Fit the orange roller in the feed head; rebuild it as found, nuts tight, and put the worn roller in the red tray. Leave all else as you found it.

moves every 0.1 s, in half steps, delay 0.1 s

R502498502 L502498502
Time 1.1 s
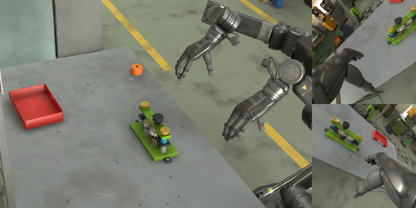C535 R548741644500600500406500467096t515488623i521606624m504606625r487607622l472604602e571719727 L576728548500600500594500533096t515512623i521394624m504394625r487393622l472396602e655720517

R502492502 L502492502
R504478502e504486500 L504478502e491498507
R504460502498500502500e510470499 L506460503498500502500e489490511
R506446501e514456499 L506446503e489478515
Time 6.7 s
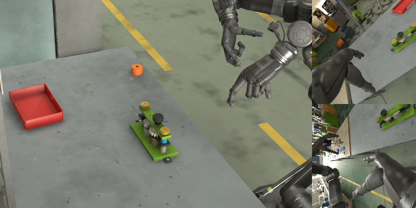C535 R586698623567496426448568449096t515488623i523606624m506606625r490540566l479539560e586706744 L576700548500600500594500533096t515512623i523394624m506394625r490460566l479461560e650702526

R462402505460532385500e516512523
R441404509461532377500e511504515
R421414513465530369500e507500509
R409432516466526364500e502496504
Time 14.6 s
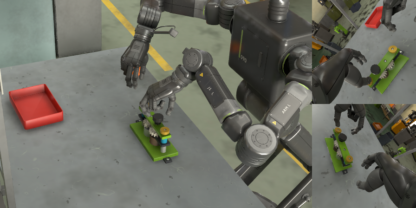C535 R496740628500600500458500409047t515516624i524578625m506578625r490540566l479539560e509707728 L514741586500600500600500504048t515484625i524422625m506422625r490460566l478461560e581723525

L502548518
L502528500
hold
L502500498
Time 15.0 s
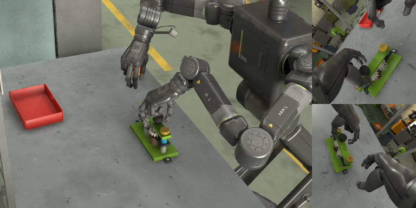C535 R496740628500600500458500409048t515515624i524578625m506578625r490540566l479539560e509707728 L514750590500600500600500501048t515485625i524422625m506422625r490460566l478461560e580728528

hold
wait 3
L506496497
hold
hold
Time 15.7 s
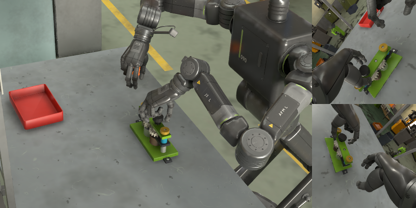C535 R496740628500600500458500409048t515515624i524578625m506578625r490540566l479539560e509707728 L514750589500600500600500501048t515485625i524422625m506422625r490460566l478461560e580728528

L502496500
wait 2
Rt500505500i500495500m500495500 L506492499t500493500i500506500m500506500
Rt501511499i499495500m500495499r500500499l500500499 L508488497t500487500i500511500m500511500
Rt500502500i500499500m500498500r499500500l500499500 Lt500487500i500512500m500512500
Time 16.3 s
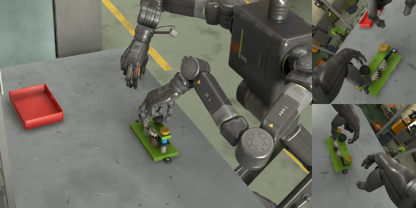C535 R496740628500600500458500409046t515516624i524577625m506577625r490540566l479539560e509707728 L514749589500600500600500501046t515483625i524423625m506423625r490460566l478461560e580728528

Rt500505499i500498500m500497499 L504494498t500488500i500512500m500512500
Rt501518496i499490499m500490498r500500498l500500498 Lt501492498i499502499m500503498
Rt500503500i500498500m500498500r501500500l501500500 Lt502476492i498508497m500510495r500500497l501499498
Rt500493501i500502500m500503501 Lt504462483i497516494m500517491
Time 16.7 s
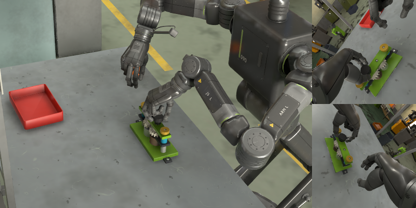C535 R496740628500600500458500409029t515527623i523571625m506571624r490540566l478539559e509707728 L514748589500600500600500501029t515476626i524432626m506432627r490460566l478461560e581728527

Rt499488502r500500501 Lt505459481i498519493m499519491r500500497l501500497
L502492500t505459481i497521493m499522491r500500497l500500498
L502488500i497521493r500500497l500500498
L502484500r500500497l501500498
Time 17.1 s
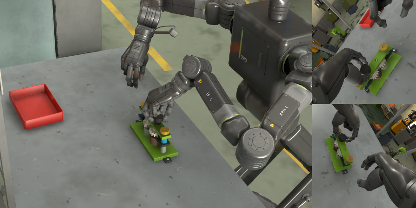C535 R496740628500600500458500409037t515521624i523573625m506573625r490540566l479539560e509707728 L515749589500600500600500501027t515473624i524432625m506431625r490460563l479461557e581728527

R504498498 L502480500r500500497l501499498
R507496493500508500500 L502476500
R509498487500518500500 L504482498r500499497l500500498
R508498481500528500500 L509470489
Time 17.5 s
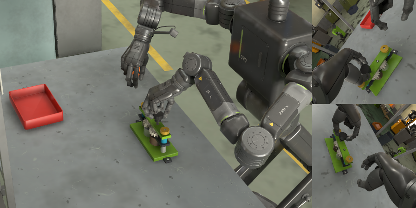C535 R496740628500600500457500410038t515520624i523573625m506574625r490540566l479539560e508707727 L515746589500600500600500501027t515473625i524432625m506432626r490460559l479460554e580726527

R510498479500534500500 L518458476m499522490l500500498
R514496477500538502500 L540464450
R516496475500538502500 L562482424r499499499l500499499
R516496475500538502500 L573500410t503466486i498518494m501518492l500499499
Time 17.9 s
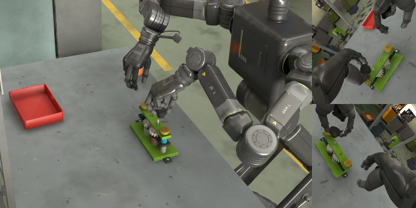C535 R498740624500600500437500422038t515520624i523573625m506574625r490540566l479539560e505707721 L518739584500600500600500501026t515473624i524432625m505432626r490459557l479460552e583723524

R514498475500538500500 L572512406t502471489i498515496m501516494r500499499
R512498477500538500500e481492441 L565532414r500498499l500499499e628500453
R512500479500538500500 L558554425500500500500e629500465
R510500481500538500500 L545578442
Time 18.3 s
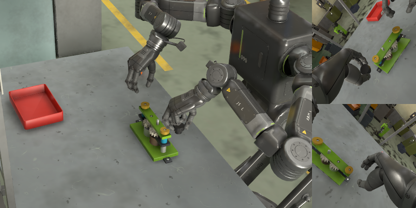C535 R500740619500600499421499439038t515520624i523573625m506574625r490540566l479539560e501707709 L530741568500600500600500501027t515474625i524432625m505432626r490458556l478459551e606723512

R511502483500538500500 L533594459
R509502485502538500500 L518602478
R509508487502536500500e493488444 L507594493
R509524483500530500500e496476450 L502576500
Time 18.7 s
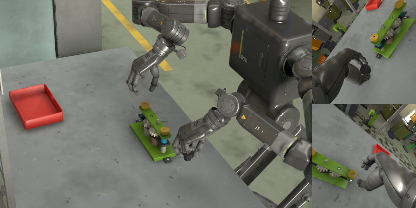C535 R502740615500600500406500466038t515520624i523573625m506574625r490540566l479539560e499706697 L539760556500600500600500501027t516473624i524432626m505431626r490457556l478458550e626726510

R510542481500522500500e497476460 L500550502t502467487i498518494m500518492
R509550487500512500500e500494474 L500524502t501470489i498516495m500516493
R504546496
R502530502 Lt501468488m500517493
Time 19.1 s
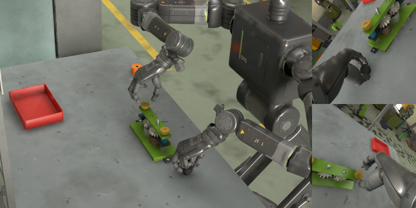C535 R504747611500600500402500481038t515520624i523573625m506574625r490540566l479539560e498703689 L539772556500600500600500501027t515473624i525432625m505432626r490457556l478458550e628730511

Lt501469488
Lt502466487i497517495m500518493
Lt503462484i497519494m500520491
Lt504459481i497520493m500522490
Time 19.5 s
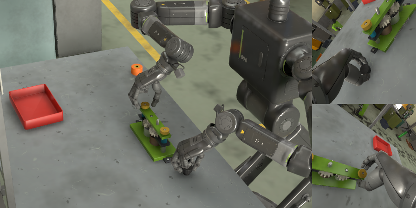C535 R504752611500600500402500482038t515520624i523573625m506574625r490540566l479539560e498705689 L539772556500600500600500501027t515474624i524433625m505432625r490457556l478458550e629730512

hold
Li496520493
R498498504
hold
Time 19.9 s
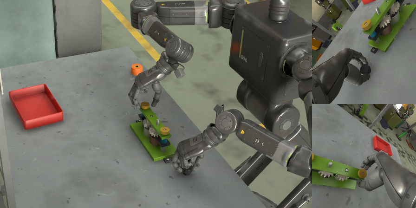C535 R504752611500600500402500482038t515520624i523573625m506574625r490540566l479539560e498705689 L539772556500600500600500501026t515473624i525433625m506432625r490457556l478458550e629730512

hold
hold
Lt503468488i498516495m499517493
L502498502t501489497i499505499m500506498
Lt500501500i500499500m501500500
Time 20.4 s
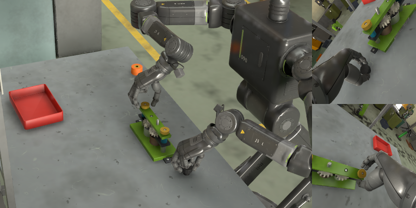C535 R504752611500600500402500482038t515520624i523573625m506574625r490540566l479539560e498705689 L539772556500600500600500501027t514474624i524433625m506432625r490457556l478458550e629730512

Lt500501500i500499500m501499500
L500498502t500501500i500498500m500498500
Lt500501500i500498500m500498500
L500496502t500506500i499494500m500495500r500501501l500501501
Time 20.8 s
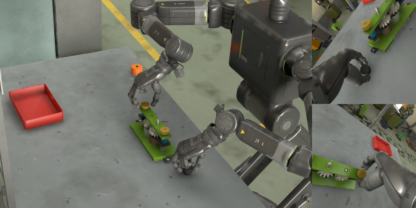C535 R504752611500600500402500482038t515520624i523573625m506574625r490540566l479539560e498705689 L539772556500600500600500501032t514477625i524431625m506430626r490457556l478458550e629730512

L500490502t501509500i499492500m500492500r500501502l501503503
L500468502t501506500i500495500m500495500r500502506l500501504
L500442504t500502500m500499500r500501504l500501503
L493412511t500499500r500501507l501501505
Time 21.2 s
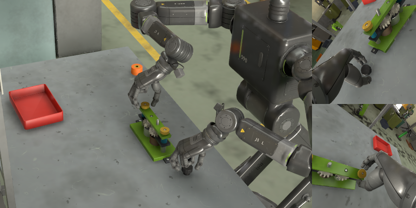C535 R504752611500600500402500482038t515520624i523573625m506574625r490540566l479539560e498705689 L539770556500600500600500501046t515484625i524423626m506422626r490458558l478460553e628729511

L486400519500502500500r500501505l501501504
L478414526500510500500r500501503l501500504
L476440530500520500500r500500502l500500502
R500498502 L480462526500530500500r500500501
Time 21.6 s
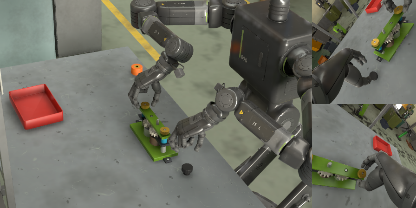C535 R504752611500600500402500482038t515520624i523573625m506574625r490540566l479539560e498705689 L536752559499600500600501498045t515483625i524423625m506423626r490460565l479461558e620725510

L484476521500536500500
L486484519500540500500
L486486519500540500500
L484488521500540500500
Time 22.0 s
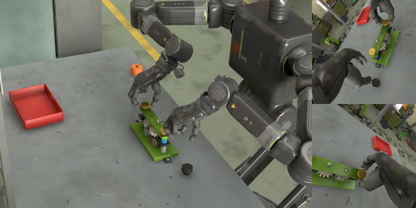C535 R504752611500600500402500482038t515520624i523573625m506574625r490540566l479539560e498705689 L532747563500600500597500474045t515483625i524423625m506423626r490460566l478461559e614724511

L484490523500538500500
L482492524500538500500
L480492526500540500500
L480494526500540502500
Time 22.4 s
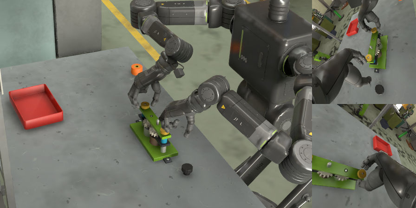C535 R503752611500600500402500482038t515520624i523573625m506574625r490540566l479539560e498705689 L529745567500600500586500449045t515483625i524423625m506423626r490460566l478461559e608724512

L480496528500538502500
L480498526500538500500
L480500526500540500500
L480506524500536500500
